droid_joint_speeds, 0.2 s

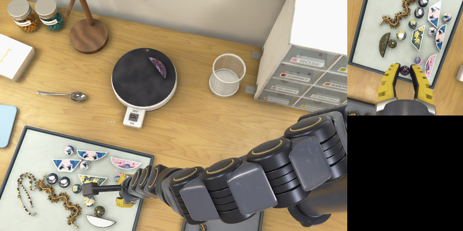R joints -59 16 -16 29 139 5 74, 186 406 64, 21 34 -92, 84 -54 -1, 22. Camera 59 346 865, 26 -16 -95, -53 -85 0

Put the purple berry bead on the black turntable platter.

[0.37, -0.11, 0.13, 0.09, -0.25, 0.03, -0.15, 0.79]
